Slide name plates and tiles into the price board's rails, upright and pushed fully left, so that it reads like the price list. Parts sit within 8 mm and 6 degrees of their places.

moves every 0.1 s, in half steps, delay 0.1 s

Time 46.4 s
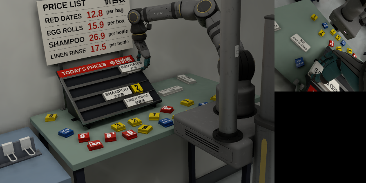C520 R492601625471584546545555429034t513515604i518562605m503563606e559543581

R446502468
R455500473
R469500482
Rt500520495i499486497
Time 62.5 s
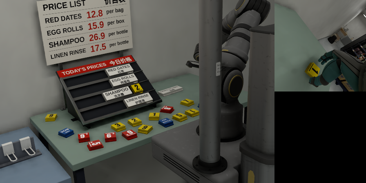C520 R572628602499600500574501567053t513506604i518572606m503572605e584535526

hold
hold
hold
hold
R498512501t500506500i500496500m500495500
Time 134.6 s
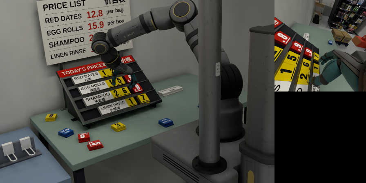C520 R473607572478591534597523504054t512506605i518572605m503573606e533538536

R443538344457586506500
R442544346460588503500
R442548348461588501500
R443554351464588497500e458556511
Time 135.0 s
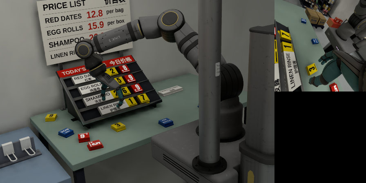C520 R464614545487597520585521451054t512506605i518572605m503573606e523546537

R444558355466586494500e470570522
R449562369471580493500e476584531
R455564388475568492500e484590531
R469560423483548494500e490582526
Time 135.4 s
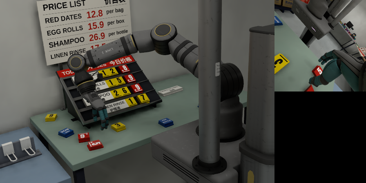C520 R455624520497600506551507414054t512506605i518572605m503573606e516556540

R482552455490528498500
R493534480496514499500
hold
hold
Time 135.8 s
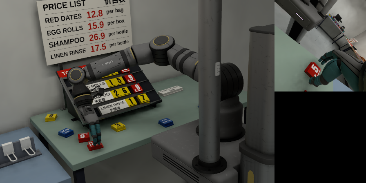C520 R451632512500600501537501407054t512506605i518572605m503573606e515567543

hold
hold
R502512500498500501500t500503500i500498500m501497500
R502524500t500505500i500496500m501495500
R502526500i500496500
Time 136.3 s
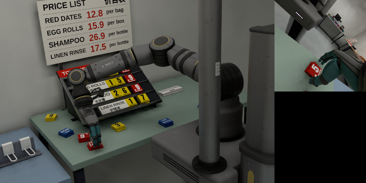C520 R451633512500600500536500407052t512507605i518572605m503571606e515568543

R500518500t500505500i500495500m500495500
Rt500504500i500495500m500494500
Rt500504500i500495500m500494500
R502500500t500504500i500495500m500494500
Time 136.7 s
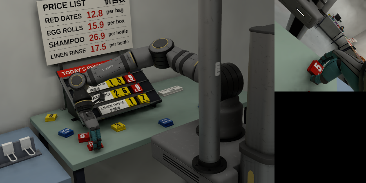C520 R451637512500600499536500407040t513512605i518566606m504565606e514570543

Rt500501500i500495500
Rt500499500i500494500m500499499
Rt500504500i500498500m500498499
R501488502500498500500t501511499i500496499m500496499
R505470505500496500500t501518497i500493498m500495499
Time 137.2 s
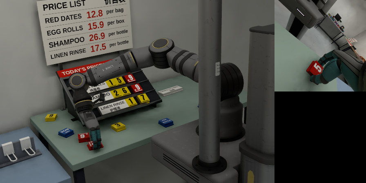C520 R451637512499600499536500407038t513511605i518561606m504562605e515570543

R519452523504486501500i500492498m500494499
R544442550509468504500t501517497i500490498m500492498
R565442579517448508500
R583448600523434508500
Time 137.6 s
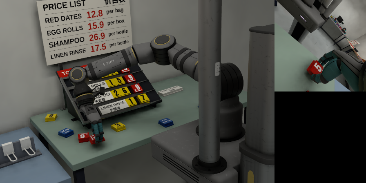C520 R454630515499600502543502410035t513514605i518562605m504562606e517566544

R590456612527426507500
R596464616530422503500e569448511
R597470620533420500500e576450508
R597476620533420498500
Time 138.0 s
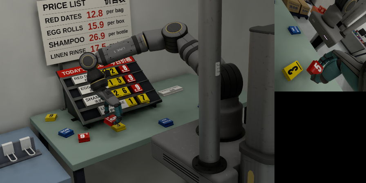C520 R468622533490599514575517436035t513514605i518562605m504562606e528556546

R596478622536422494500
R596482622539422493500
R596486624540424489500e592450483
R596490624542424487500e594456477
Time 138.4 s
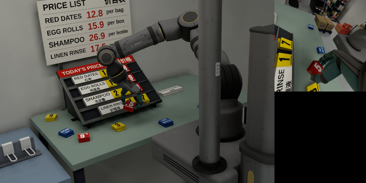C520 R484619555482594528595524480035t513514605i518562605m504562606e542547546

R593496625543426486500e593460473
R593502625543428482500e588464468
R583510617542436481500e571474470
R566522602535448484500e552490482
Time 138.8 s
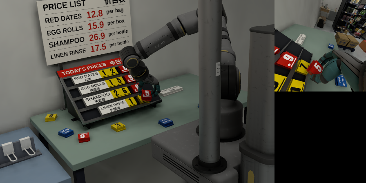C520 R500617576474588540595516528035t513514605i518562605m504562606e558540542

R543528576526462488500
R523528551516478494500
R509522529
R503512513504496499500
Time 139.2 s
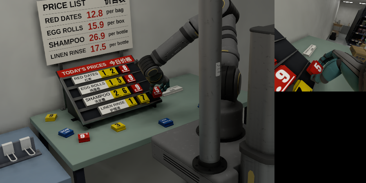C520 R508621590470583547586502551035t513514605i518562605m504562606e565539540

hold
hold
hold
R496510509
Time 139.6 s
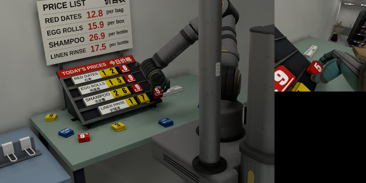C520 R509623593469582549584500554035t513514605i518562605m504562606e564540541

R492520517
R485522511
R482516498
R467510482498500500500
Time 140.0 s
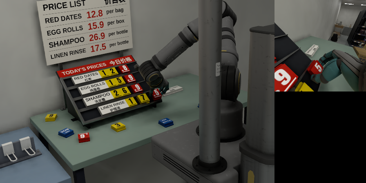C520 R508625594469582549584500554035t513514605i518562605m504562606e563542543

R455510473496500499500
R444508468
R446502468e461516515
R460502476
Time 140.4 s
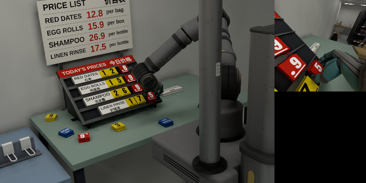C520 R501626590470582548584500554035t513514605i518562605m504561606e558544545

hold
hold
hold
hold
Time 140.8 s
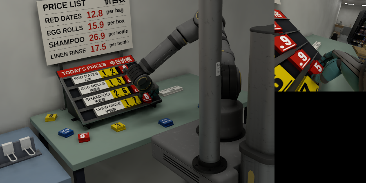C520 R497626587470582548584500554035t513514605i518562605m504561606e555545546

R492500498t500508499i500495499m500496499
R487500493t501500500i500499500m500499500
R483500492t500499500i500501500m500501500
R488496491t500499500i500502500m500502500
R501482486500498500500t500498500i500503500m500503500
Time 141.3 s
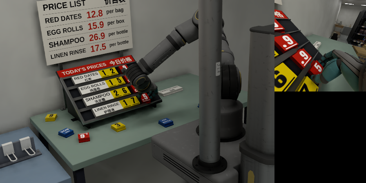C520 R496626586470583548584500554037t513513605i518562605m504562606e553545546

R521468482499496498500t500497500i500503500m500503500
R560462483493490488500t500492500i500508500m500509500
R598466486485482478500t500494500i500508500e583446444
R629478494479466466500t500496500e605444424
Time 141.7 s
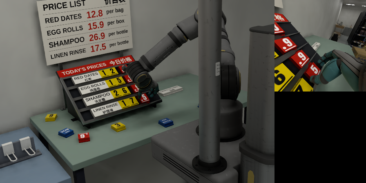C520 R498622583470584546583499556045t513509605i518566606m504566606e557541543

R645492498479452458500e611448405
R646504502480436454500e604456391
R641512503480424454500t500501500e596466383
R631518505481416458500
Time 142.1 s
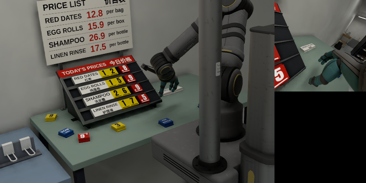C520 R521620582480594529565490575055t513505605i518573605m504573606e575532528

R620522504482412463500
R610526504483410469500
R598528505483410475500
R583530506484418482500
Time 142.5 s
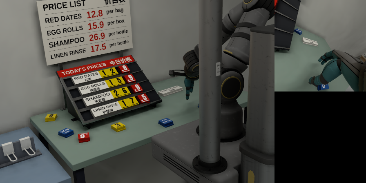C520 R543624582492599511517490598054t513506605i518573605m504573606e587528510

R567532506487430487500
R544534504492450492500
R526534502495470495500
R512526501497486497500
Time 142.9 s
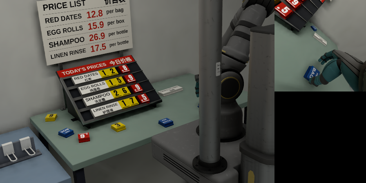C520 R556629583499600501473499596054t513506605i518573605m504573606e584526507

R504514501498494500500
hold
hold
hold
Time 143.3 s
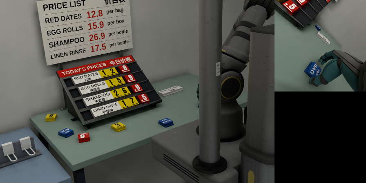C520 R557633583500600500467500594054t513506605i518573605m504573606e586528509

R500512500t500503500i500495500m500495500
R500522500
R500524500t500503500m500495500
R500516502500500498500t500503500i500495500m500494500
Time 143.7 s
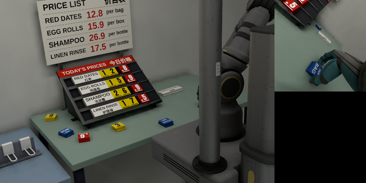C520 R557635582499600500467500594048t513508605i518569605m504569606e588530510

Rt500503500i500495500m500494500
Rt500504500i500495500m500494500
Rt500504500i500495500m500494500
Rt500504500i500494500m500494500
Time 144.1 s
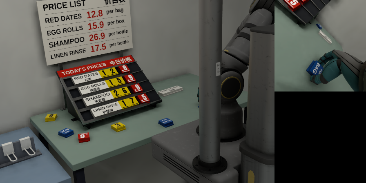C520 R557636583500600500467500594039t513511605i518563606m504562606e591532511

Rt500499500i500494500m500499500
Rt500504499i500498499m500498499
R498490501t500511498i499496498m500497498
R495470503502498500500t501518497i499493498m500495498
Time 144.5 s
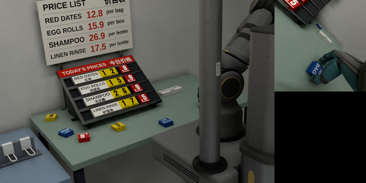C520 R557636583500600500467500594037t513511605i518560605m504560606e591532511

R479446511505484503500i499492498
R453424526513462507500t501516497i500490498m500493498
R424414541519438509500e445470497
R403412553525422508500e470490515
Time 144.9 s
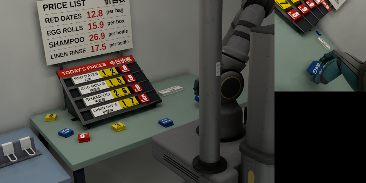C520 R552627585498600504455495589035t513513604i518561605m503561605e584526509

R391418558532412506500e492506533
R387424561534410504500e509522549
R387430561537408501500e510532562
R386434563538410497500
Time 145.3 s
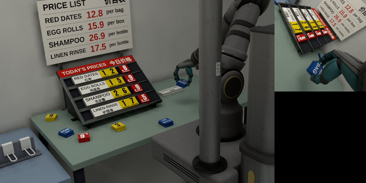C520 R534613596489598519418480553035t513513604i518561605m503560605e580526513

R384438563541412493500
R384444563544414490500
R384450565546416488500
R383454567547418485500
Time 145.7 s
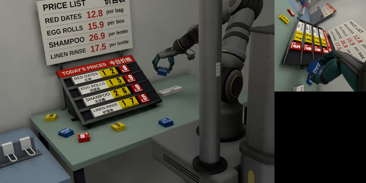C520 R514602607479592534402478499035t513513604i518561605m503560605e579532526

R390466566545424482500
R403484561541438483500
R426500550532456487500
R452510536520474493500
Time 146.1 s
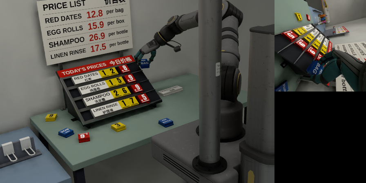C520 R495597618470584545412494453035t513513604i518561605m503560605e568542542

R476512521511488496500
hold
hold
R500500502
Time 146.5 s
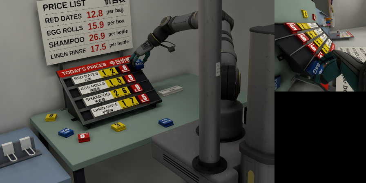C520 R490599622469582548416499446035t513513604i518561605m503560605e562548547

hold
hold
R493510504500500498500
R486520509
R481520504
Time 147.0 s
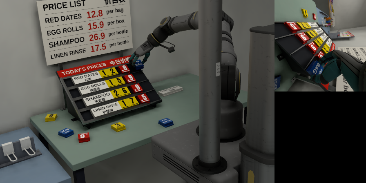C520 R490600622469582548416500446035t513513604i518561605m503560605e562548547

R477514494
R468506480498502500500
R456506469
R447504465
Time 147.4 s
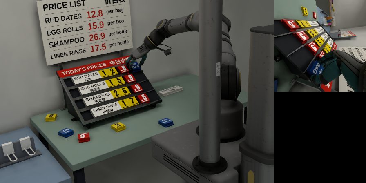C520 R486602621470582548415500447035t513512604i518560605m503560605e560549548

R446502467
R460502476
hold
hold
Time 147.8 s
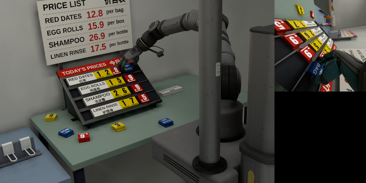C520 R478602616470582548415500447035t512512604i518560605m503560605e557547547

R496502499
hold
hold
R500496502498498501500t501512499i500494499m500496499
R501492502497494505500t500503500i500498500m500499500
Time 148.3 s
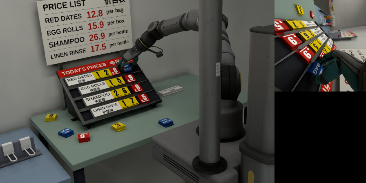C520 R477602615470582548415500447035t512512604i518560605m503560605e557546547

R506488501488484518500t500499500i500501500m500501500
R510486500483476529500t500499500i500501500m500501500
R501488496480476530500t500498500i500502500m500502500
R490494489486482523500t500498500i500503500m500502500
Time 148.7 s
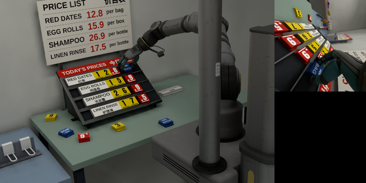C520 R477600615460582541420490441038t512510604i518561605m503561605e558551549

R476498482t500495500i500508500m500509500
R468500478t500497500i500508500
R472500481
R479500487
